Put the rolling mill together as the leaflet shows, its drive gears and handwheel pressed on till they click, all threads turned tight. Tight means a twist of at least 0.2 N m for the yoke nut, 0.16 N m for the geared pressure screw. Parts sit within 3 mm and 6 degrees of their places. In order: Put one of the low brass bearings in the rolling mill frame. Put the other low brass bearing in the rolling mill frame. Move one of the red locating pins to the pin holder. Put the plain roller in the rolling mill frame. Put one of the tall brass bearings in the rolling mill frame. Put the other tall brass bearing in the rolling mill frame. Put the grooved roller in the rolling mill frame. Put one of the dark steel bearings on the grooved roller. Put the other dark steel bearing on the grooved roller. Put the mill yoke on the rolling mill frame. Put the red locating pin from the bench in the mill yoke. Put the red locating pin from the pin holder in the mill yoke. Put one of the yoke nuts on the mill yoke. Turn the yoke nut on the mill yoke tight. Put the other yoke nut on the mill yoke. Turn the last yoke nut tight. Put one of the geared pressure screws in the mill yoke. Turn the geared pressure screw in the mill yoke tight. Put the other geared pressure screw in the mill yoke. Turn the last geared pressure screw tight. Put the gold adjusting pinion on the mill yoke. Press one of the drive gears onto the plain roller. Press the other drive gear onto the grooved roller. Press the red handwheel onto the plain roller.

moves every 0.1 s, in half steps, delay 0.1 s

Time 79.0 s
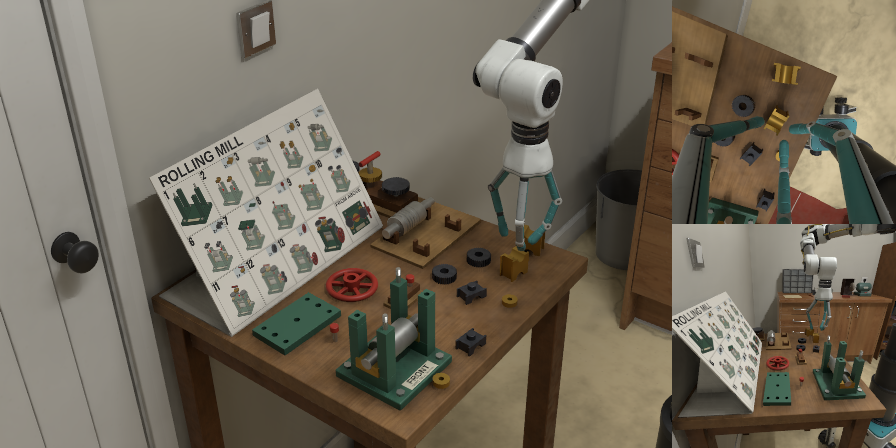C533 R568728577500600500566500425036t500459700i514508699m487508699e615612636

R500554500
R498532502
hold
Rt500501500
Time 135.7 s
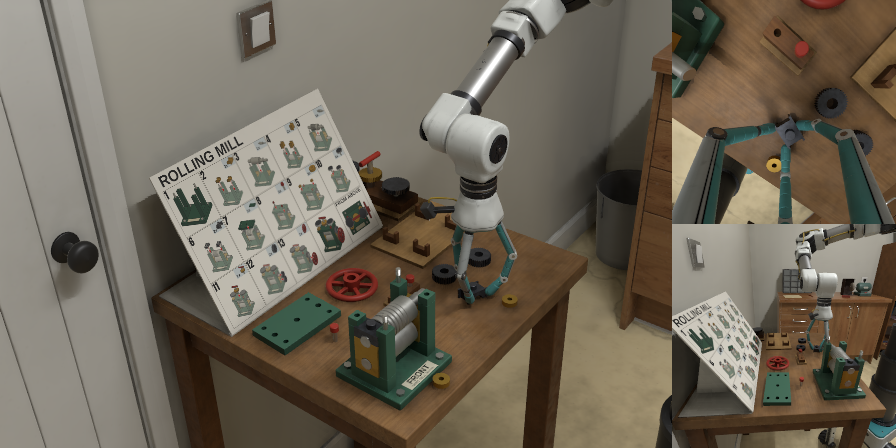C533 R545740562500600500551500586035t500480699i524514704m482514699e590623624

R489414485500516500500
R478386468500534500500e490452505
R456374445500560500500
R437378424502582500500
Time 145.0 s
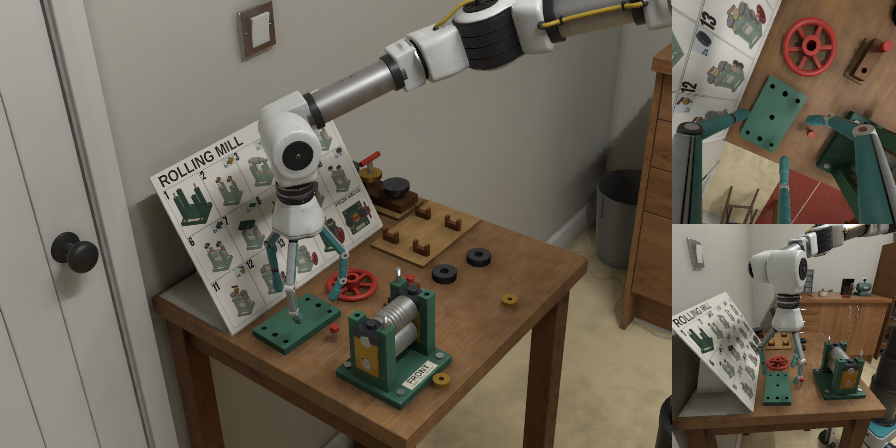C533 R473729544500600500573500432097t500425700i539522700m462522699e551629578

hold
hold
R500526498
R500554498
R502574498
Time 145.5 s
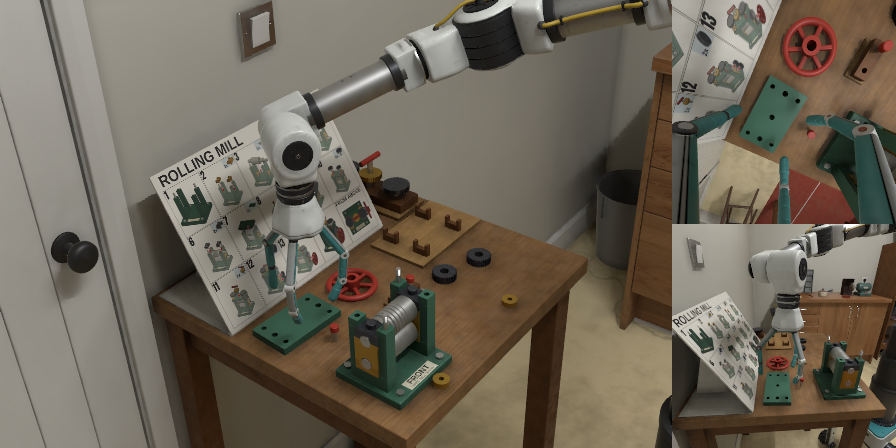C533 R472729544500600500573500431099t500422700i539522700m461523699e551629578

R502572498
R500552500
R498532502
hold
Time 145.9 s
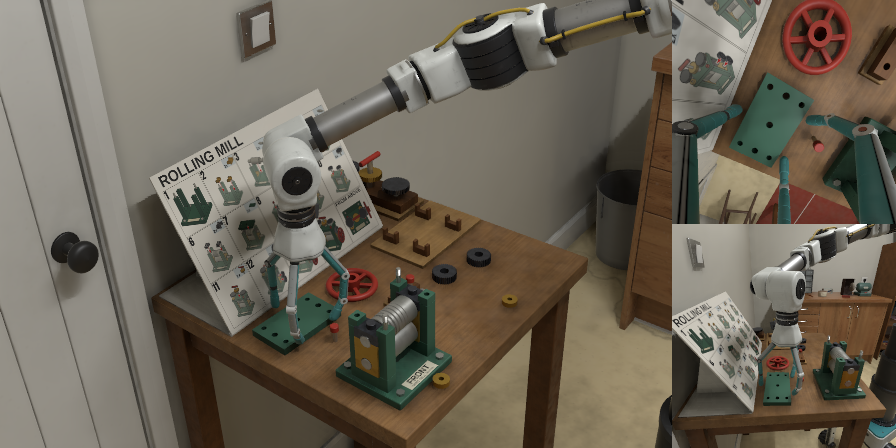C533 R472741544500600500573499432099t500422700i539522700m461523699e551636571

hold
hold
hold
Rt500513500
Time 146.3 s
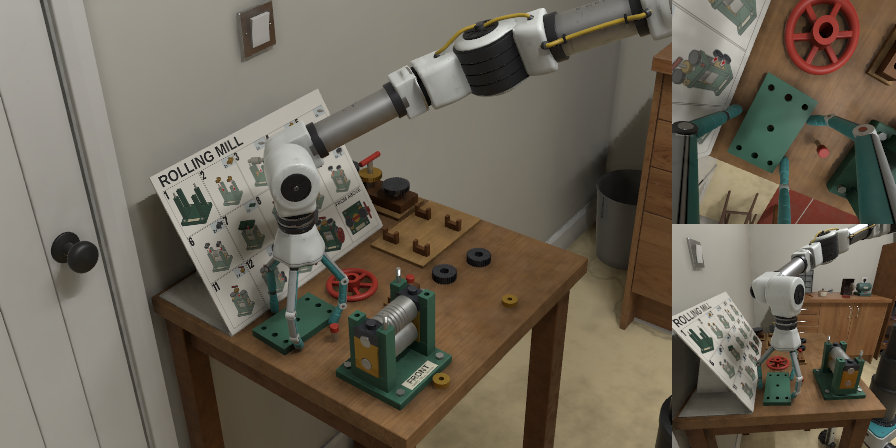C533 R472742544500600500573500432099t500422700i539523700m461523699e551636571

Rt500527502
Rt500527501
Rt500527500m500499500
Rt500527499i500496499m500496500
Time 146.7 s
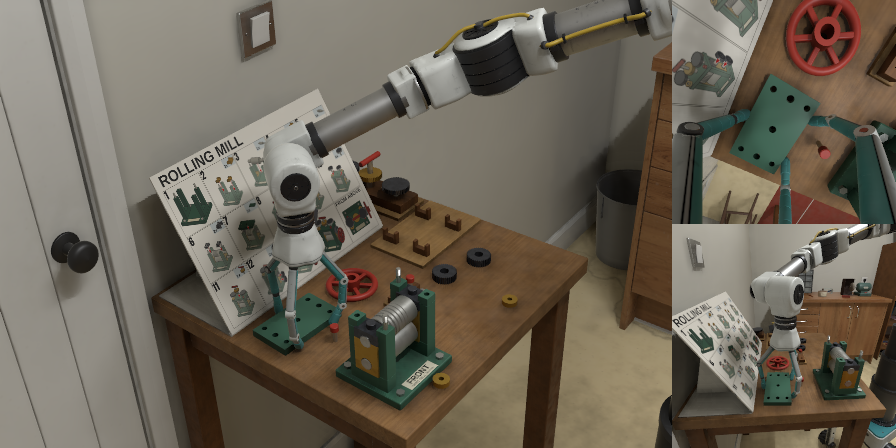C533 R471742545500600500573500431091t500439701i539527700m461527700e551636571

Rt500527499i500491499m500491500
Rt500526499i499484499m500484500
Rt500526498i499479498m501479499
Ri496477498m503478498
hold
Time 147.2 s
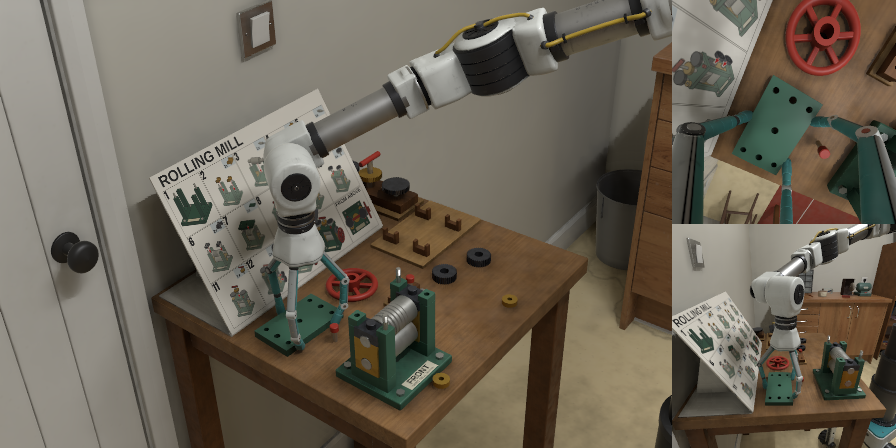C533 R472742545500600500573500431091t500440700i539527699m461527700e551636571

R502498498
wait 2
R502476498
R502450498
R500410498
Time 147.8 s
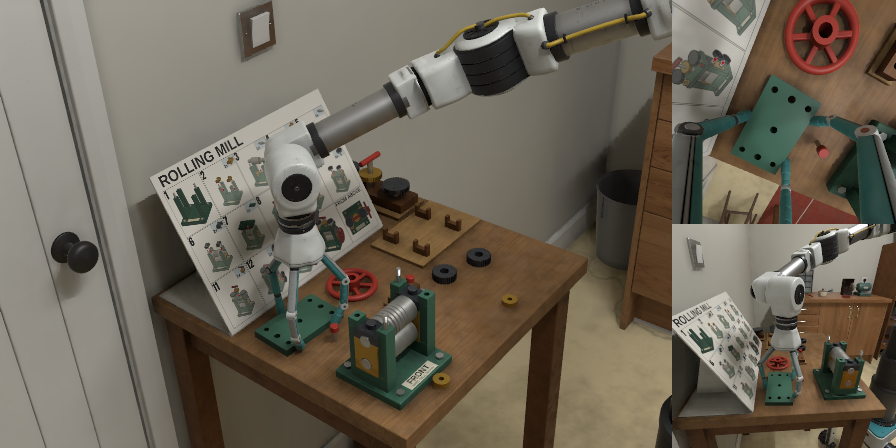C533 R472742544500600500573500432090t500439700i539525699m461525700e551635572

R502370494
R515340487502498500500
R532336476502496500500
R555348458
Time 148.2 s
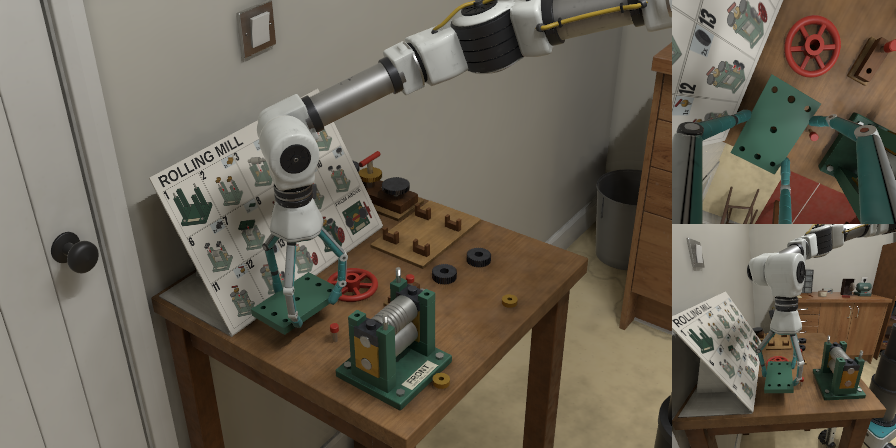C533 R472724544500600500573500432090t500438700i539525700m461525700e551625582

R580370441500496500500
R603398425500496500500
R618418416500494500500
R627434408
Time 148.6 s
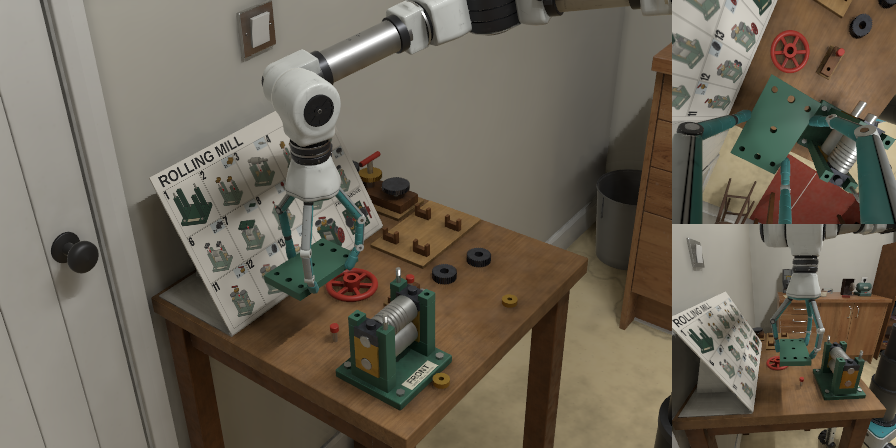C533 R484705535499600500575500433090t500438700i539525700m461525700e554616591

R627442406500494498500
R622454410e501480508
R612468419e498488500
R580492441e496500494
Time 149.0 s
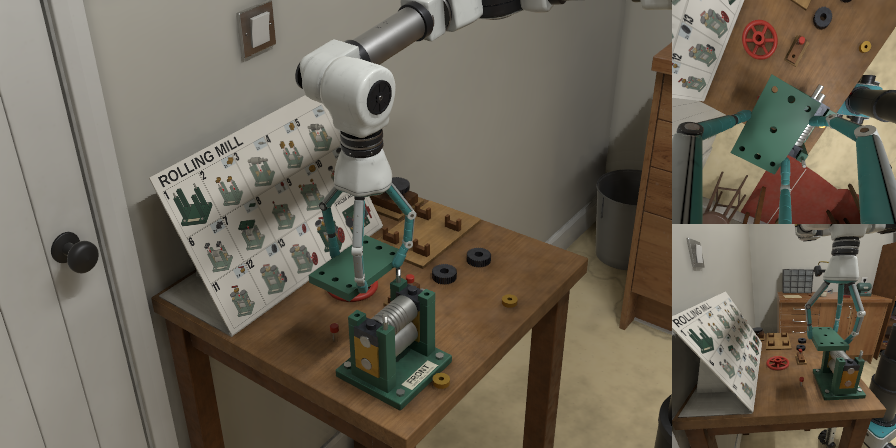C533 R501698523499600500576500435090t500438700i539525700m461525700e555613593

R549512463e498512494
R521518483e498512494
R509514493e500508498
hold
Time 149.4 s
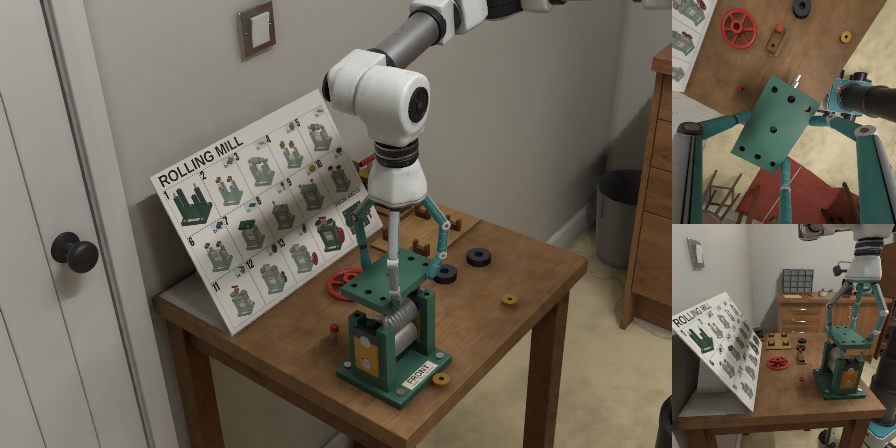C533 R511700516500600500576499436090t500438700i539525700m461525700e554614592

hold
R502494496502500502500
hold
R502492498
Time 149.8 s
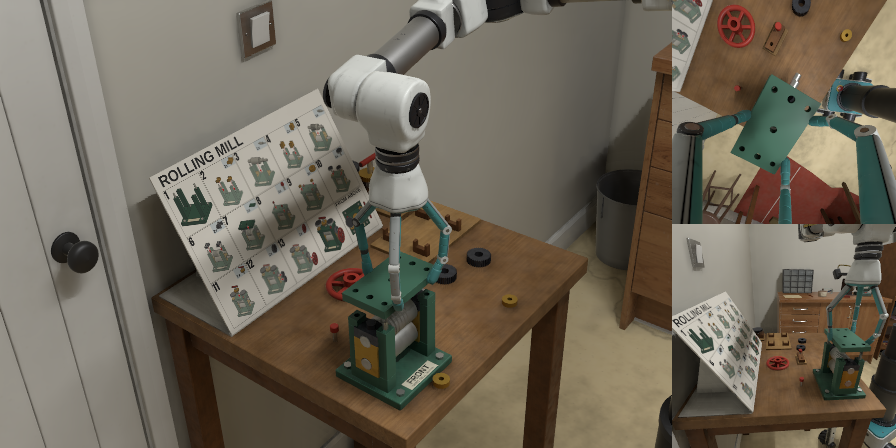C533 R511701515501600499576499436090t500438700i539525700m461525700e554615592

hold
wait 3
R502494496502498502500
R504496496500498504500
R504500494
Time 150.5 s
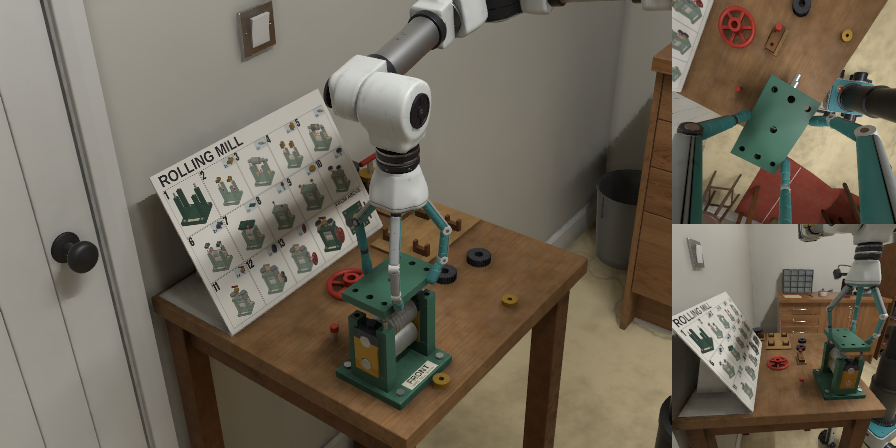C533 R511701516500600500577500436090t500438700i539525700m461525700e554615592

R504504496
R502506496
R502506496
R502506496
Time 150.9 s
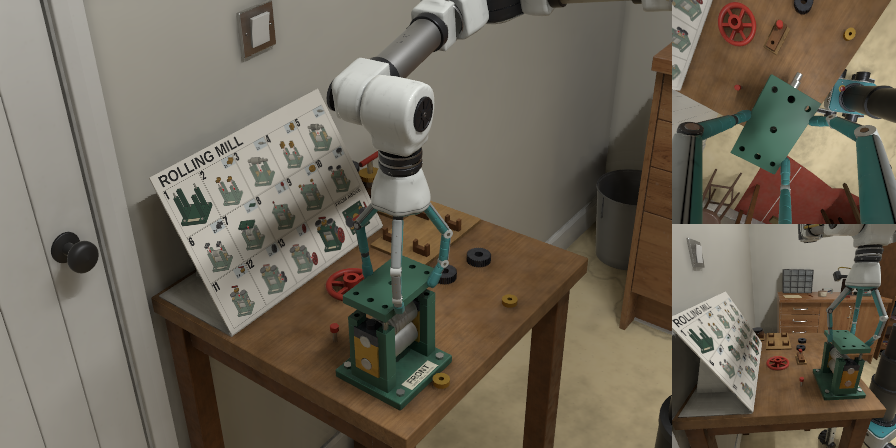C533 R511703515499600499577500436090t500438700i539525700m461525700e555616592

R502506498
R502506498
R502506498
R502506496
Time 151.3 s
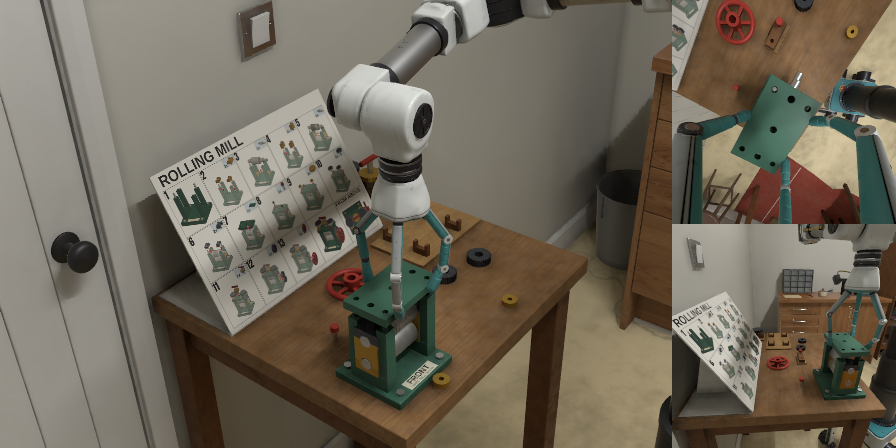C533 R511705515499600499577500436090t500438700i539525700m461525700e555617592

R502506496
R502504496
R500504498
R500506498
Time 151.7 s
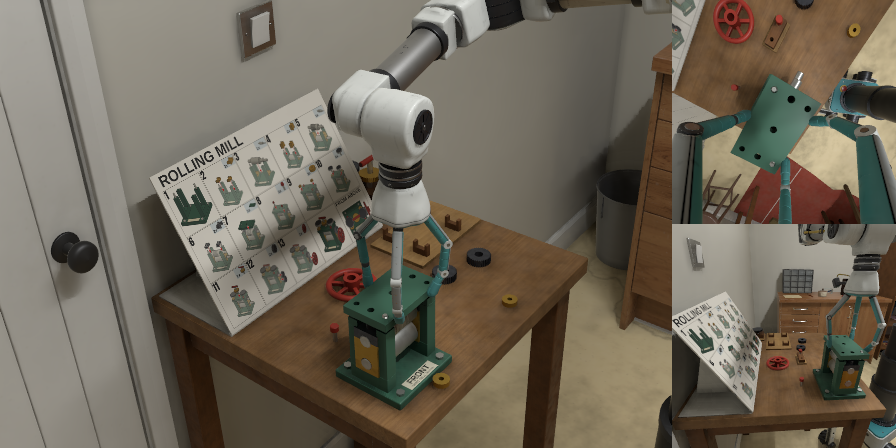C533 R511707515499600499577500436090t500438700i539525700m461525700e555618592

R502506496
R502502496
hold
hold
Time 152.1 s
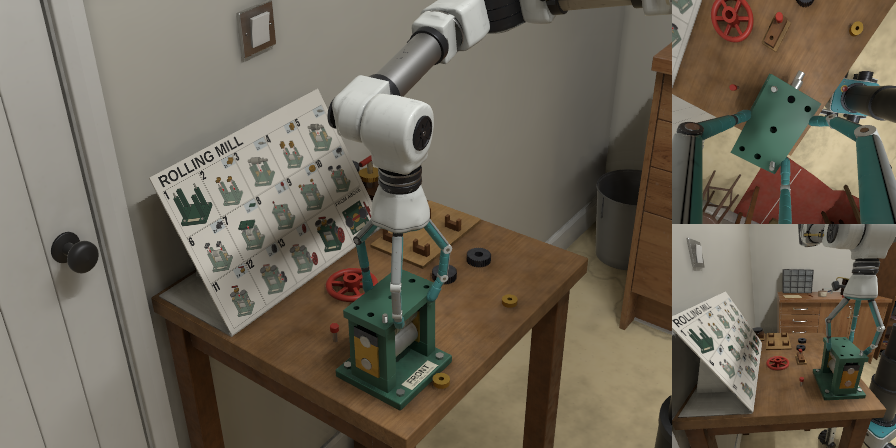C533 R511709515499600499577500436090t500438700i539525699m461525700e555619592

Rt500485500i507504500m493504500
Rt500482499i511506500m489506500
Rt500479497i514508499m486508499
R502506500t500491499i506504500m495503500
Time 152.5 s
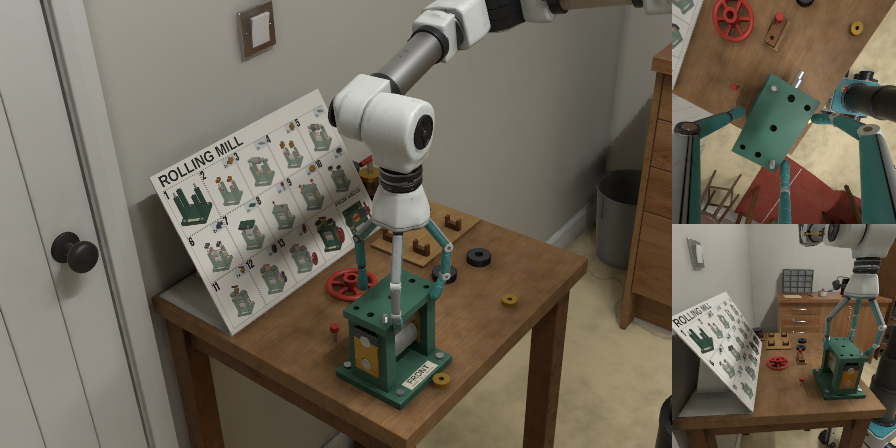C533 R511708515499600499577501436117t500421699i549530699m451531700e555619591

Rt500502500i497498500m503497500
Rt500506501i494495500m506495500
Ri495495500m505496500
Rt500502500i497497500m502498500
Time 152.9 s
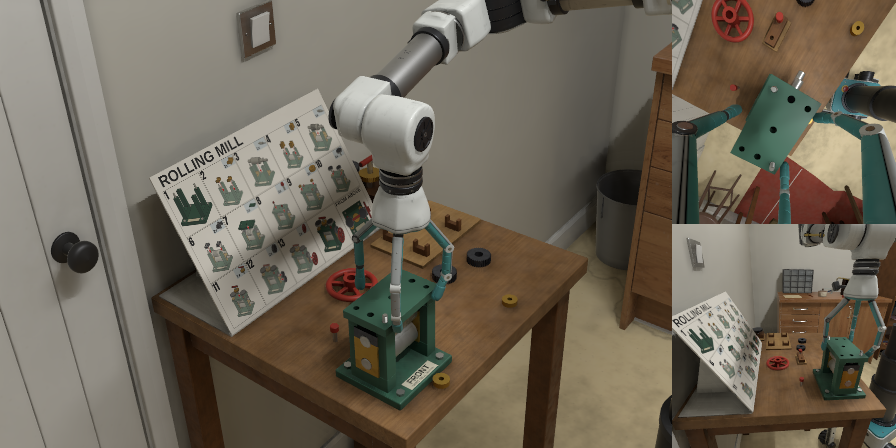C533 R511709515499600499577501436109t500423699i546527699m455527699e555619591

hold
Rm501499500
Ri498497500
Ri497497500
Ri497496501m501498500
Ri497496501
R500494496
R502474496i499496500m502498500
R498454500500502500500i500496499m502497500
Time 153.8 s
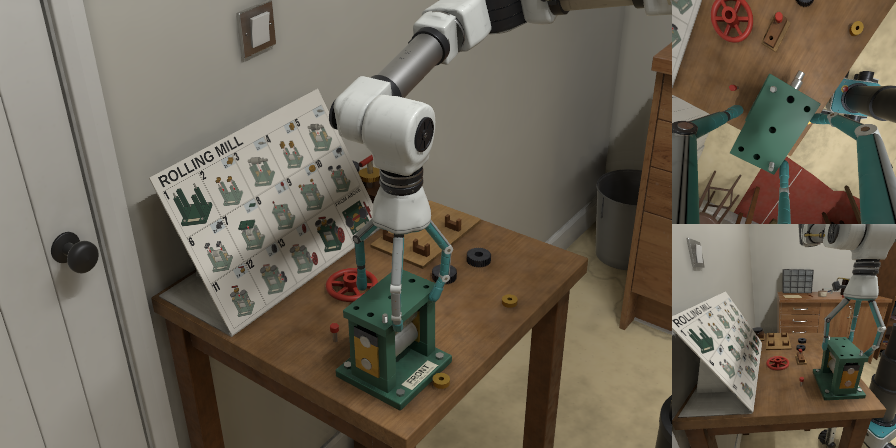C533 R511709515499600500577501436106t500424699i543525700m455526700e555619591

R473436520500510498500i501497498
R443436544500522498500i502498497m500499500
R411456570500536498500i502502499m499501500
R394484583500548498500i501503501m499502500
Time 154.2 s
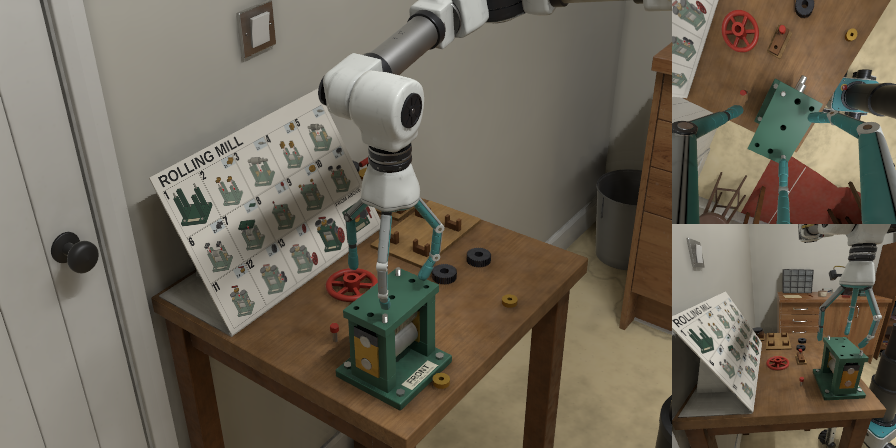C533 R506701519499600500573500431104t500424699i544522698m457524700e555615593

R415502566500540498500
R451506539500526500500
R481502513
hold
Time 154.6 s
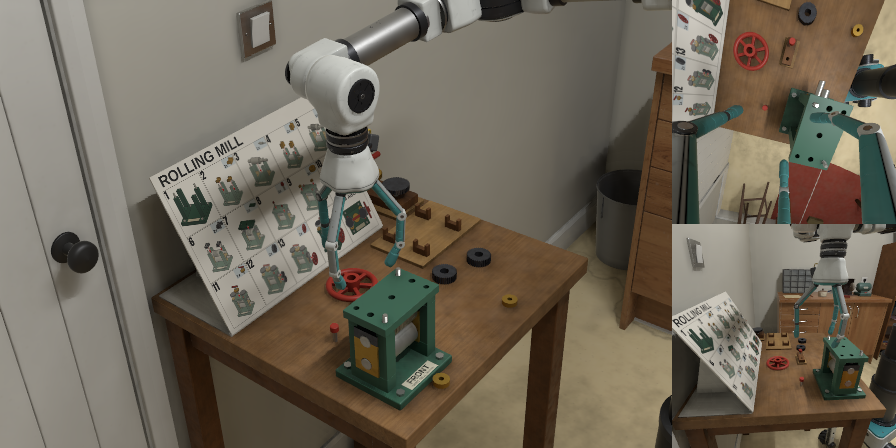C533 R494700529500600499557499418106t500424699i545525699m456525699e555615593

hold
hold
R487512509500510500500
R472526522500518500500
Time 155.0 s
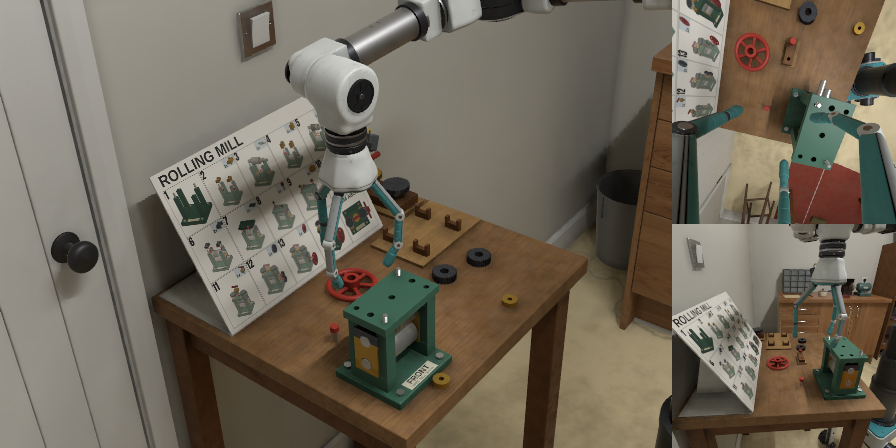C533 R493701530500600499556500417106t500424699i545525699m456525699e555615593

R460538531502526500500
R454548535502530500500
R460572531502530500500
R470596524502530500500
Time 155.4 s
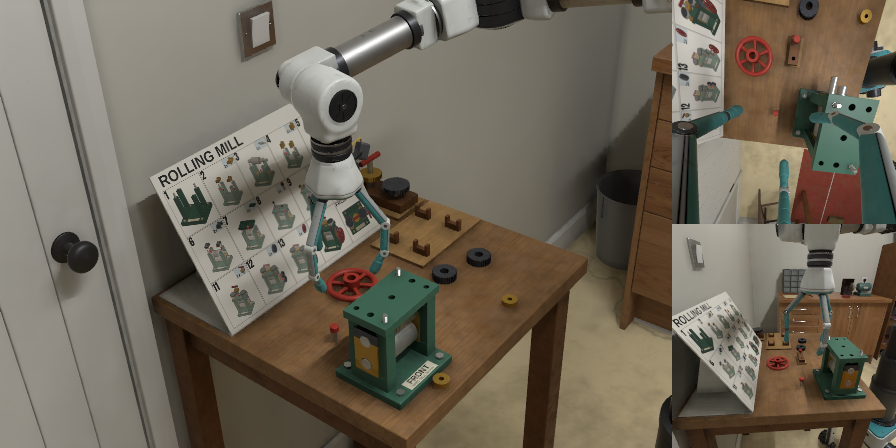C533 R486708535500600500543500410106t500424699i545525699m456525699e554619590

R483598513
R491580507500512502500
R496550502
R502526498
